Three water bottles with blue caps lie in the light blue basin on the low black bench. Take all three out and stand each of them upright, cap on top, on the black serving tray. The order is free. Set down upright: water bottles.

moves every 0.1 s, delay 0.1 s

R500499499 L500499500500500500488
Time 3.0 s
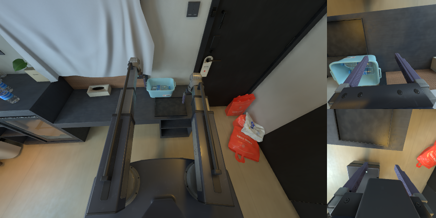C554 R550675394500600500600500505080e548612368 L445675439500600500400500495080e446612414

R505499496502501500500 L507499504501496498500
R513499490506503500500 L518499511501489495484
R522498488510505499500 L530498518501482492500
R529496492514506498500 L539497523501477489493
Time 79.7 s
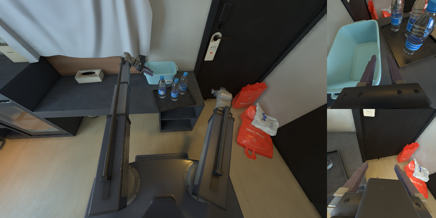C554 R603648399534556576593490465080e571612329 L473652456577563507502508400031e430612429

L487496448497496498500
L491503447497495502500
L494506446498495504468
L498508446498495505500
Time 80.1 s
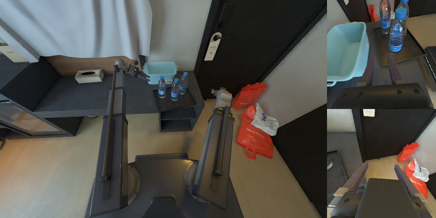C554 R603647399534556576593490465080e571612329 L469651435578562509509504400031e425612408

L501509446497495506500
L505509447497495506500
L509509448497495506500
L514509449498494506500
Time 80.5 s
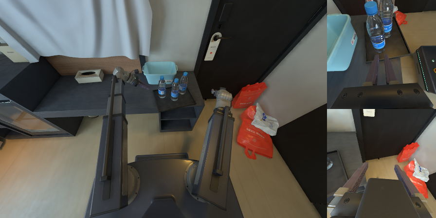C554 R603647399534556576593490465080e571612329 L470655413572568513516502401010e429612383

L519508450498494506500
L524507452498495505500
L528507456498495505500
L535506461498494504500
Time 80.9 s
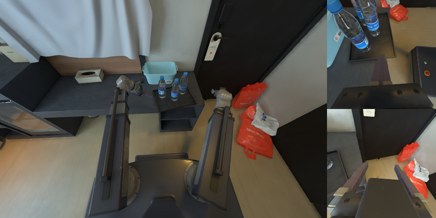C554 R603647399534556576593490465080e571612329 L478659392565574517524500403000e439612360

L540504466498494503500
L543503474499495503500
L542502481499496502500
L536500489
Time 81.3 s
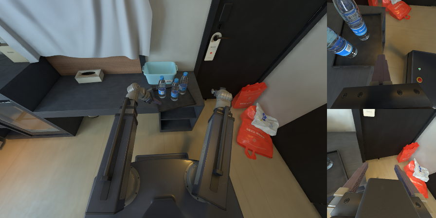C554 R603647399534556576593490465080e571612329 L495661379560578520532500405000e455612343

L528499494500498500500
L516499498
hold
L500499500
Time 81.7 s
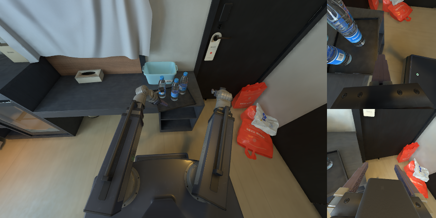C554 R603647399534556576593490465080e571612329 L505661377559578522534500406000e465612339

hold
hold
hold
L499499500
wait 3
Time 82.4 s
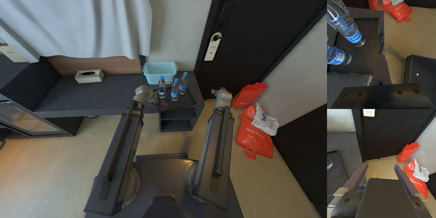C554 R603647399534556576593490465080e571612329 L505661377559578521534500406000e465612339

R500501500 L500501500
R500506500e500507500 L500506500e500507501
R500514500e500515500 L500514500e500515501
R500522500e500520501 L499522500e501520502
R500528500e501523502 L499528500e502523502
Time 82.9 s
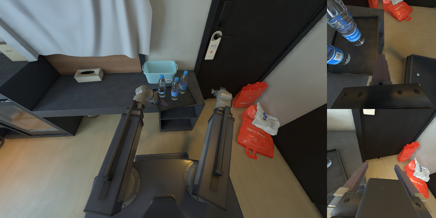C554 R603648399534556576593490465080e571611329 L505661377559578521534500406000e465611339

R500528500e501523502 L500529500e503523502
R500526500e500523501 L500527500e502523502
R499526500e500523500 L500527500e501523501
R499525500e500523500 L500526500e500523501
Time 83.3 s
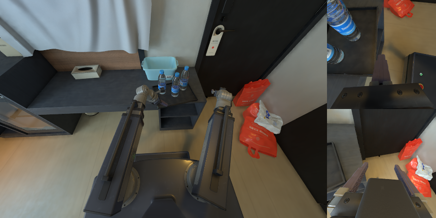C554 R603648399534557575593490466080e572611329 L505662377558579521534500406000e465611339

R500524500e500523500 L500525500e500523501
R500521500e500523499 L500522500e499523500
R500515500e499520497 L500516500e497520499
R499508500e499511498 L499508500e498511500
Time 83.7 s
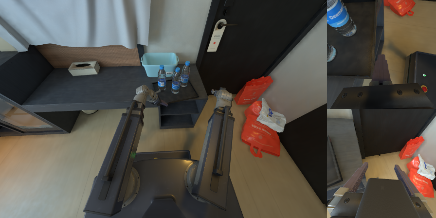C554 R603648399534556575593490466080e571611329 L505661377559578521534500406000e465611339

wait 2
L500499500
R500499500
hold
L499499503500501500500
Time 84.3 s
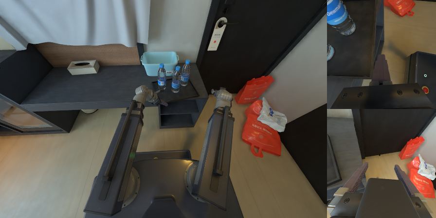C554 R603648399534556576593490465080e571612329 L505661377559578521534500406000e465612339

L498499507500502500500
L497499509500503500500
L496499509500503500500
L495499510500503500500
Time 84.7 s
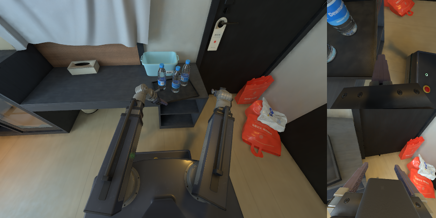C554 R603647399534556576593490465080e571612329 L504661379560578520532500405000e464612342

L493500511500504500500
L491500514500504500500
L490500516500504500500
R500499500 L490500517501504500500
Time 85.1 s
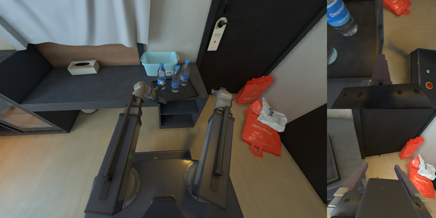C554 R603647399534556576593490465080e571612329 L502661383561578516526499403000e461612348

L490500518501504500500
L489500518501504500500
L489500518501503500500
L490500517501503500500
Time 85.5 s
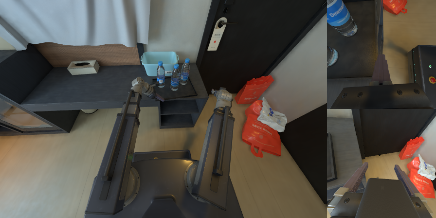C554 R603647399534556576593490465080e571612329 L498661389562578511519499402000e458612357

L491500515501503500500
L493500513501502500500
L495500510501501500500
L496500507
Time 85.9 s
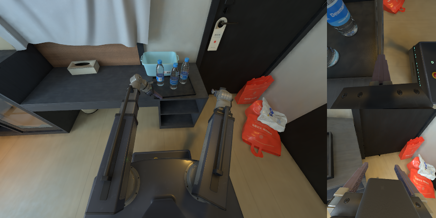C554 R603647399534556576593490465080e571612329 L495661394563578508514499401000e455612364

L498500503500500501500
hold
hold
L498498493501500499500
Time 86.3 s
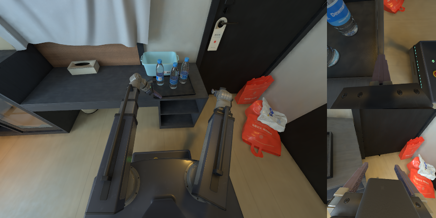C554 R603647399534556576593490465080e571612329 L494661395563578508513499401000e455612365

L497495485501500497540
L494490476501500494540
L490487473501499492540
L486484471502499490540
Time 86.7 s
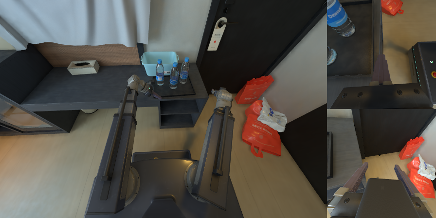C554 R603647399534556576593490465080e571612329 L492659390566575508513500401000e452612359

L483482473502500489540
L482482476501501489540
L482483480501500490540
L485485484501500492540
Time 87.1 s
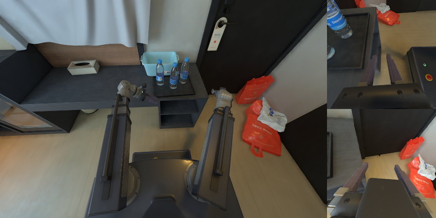C554 R603647399534556576593490465080e571612329 L486653379576564510513500401033e442612347

L488488488501500493538
L494493494
L498497498
L500499500
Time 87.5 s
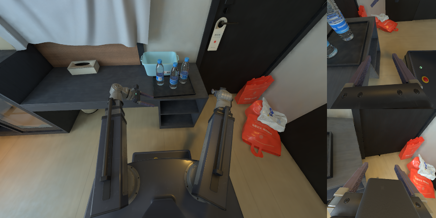C554 R603647399534556576593490465080e571612329 L481648373582556512514500401069e435612342

hold
hold
hold
hold
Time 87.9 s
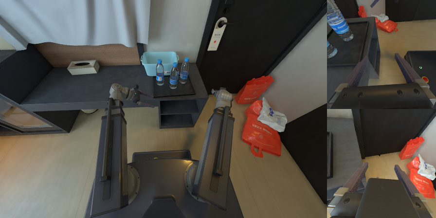C554 R603647399534556576593490465080e571612329 L481648373582556511514500401080e435612342

hold
hold
hold
hold
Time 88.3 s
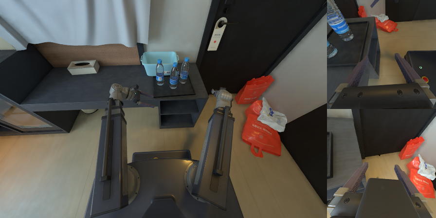C554 R603647399534556576593490465080e571612329 L481648373582556511514500401080e435612342

hold
hold
hold
hold
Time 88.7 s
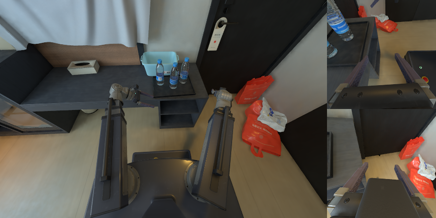C554 R603647399534556576593490465080e571612329 L481648373582556511514500401080e435612342

done
